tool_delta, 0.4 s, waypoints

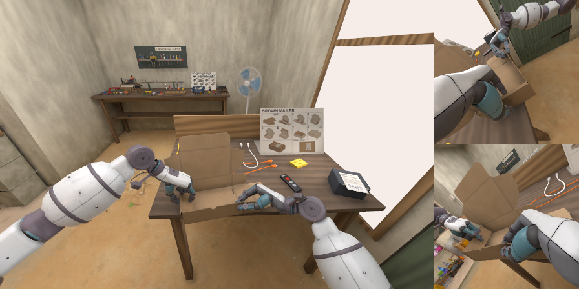R 94 535 412, -91 38 -18, -19 3 98, 0, tips 21 45 153, 29 62 153, 6 63 154. L -148 538 436, 0 100 0, -98 0 -18, 16, tips 22 -37 154, 22 -93 155, 9 -54 92. Base. Head 0 31. Camera 1412, 0 52 85, 100 0 0

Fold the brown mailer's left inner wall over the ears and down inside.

R500500501500500501500t501523492i500489495m500488494 L500502497507500500492t500492500i500501500m500499501 B500500500
